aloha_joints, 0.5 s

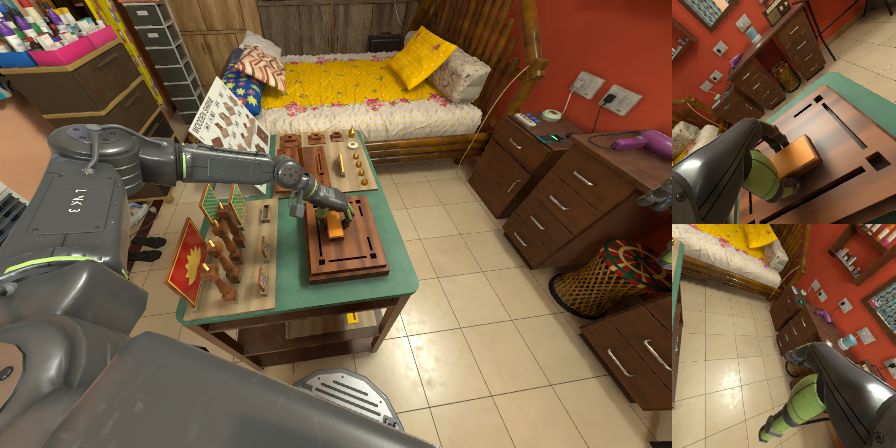R joints 101 73 -66 124 -102 101 -119, 409 -321 1118, 0 0 -100, 96 -26 0, 96, tips 15 -12 123, 21 106 124, 4 106 125, -13 107 122, -28 104 102. L joints 92 48 -116 95 110 -30 -32, 504 160 836, 3 -3 -100, -44 90 -4, 39, tips 15 -18 124, 24 -72 125, 6 -73 125, -10 -43 56, -22 -42 51. Torso joints 390. Base. Head 18 50. Camera 96 23 1354, 61 20 -77, 31 -95 0
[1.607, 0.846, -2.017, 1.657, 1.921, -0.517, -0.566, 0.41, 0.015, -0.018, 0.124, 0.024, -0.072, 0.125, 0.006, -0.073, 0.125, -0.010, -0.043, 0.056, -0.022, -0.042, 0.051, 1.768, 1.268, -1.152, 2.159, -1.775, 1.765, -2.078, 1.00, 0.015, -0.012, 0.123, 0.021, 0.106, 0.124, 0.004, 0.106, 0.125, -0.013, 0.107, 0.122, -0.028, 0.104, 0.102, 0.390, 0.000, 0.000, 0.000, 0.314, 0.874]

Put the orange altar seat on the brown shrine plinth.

[1.582, 0.838, -2.013, 1.643, 1.917, -0.504, -0.575, 0.25, 0.017, -0.041, 0.119, 0.023, -0.061, 0.123, 0.005, -0.063, 0.122, -0.010, -0.043, 0.056, -0.021, -0.041, 0.051, 1.768, 1.267, -1.153, 2.158, -1.775, 1.765, -2.078, 1.00, 0.015, -0.012, 0.123, 0.021, 0.106, 0.124, 0.004, 0.106, 0.125, -0.013, 0.107, 0.122, -0.028, 0.104, 0.102, 0.390, 0.000, 0.000, 0.000, 0.314, 0.873]
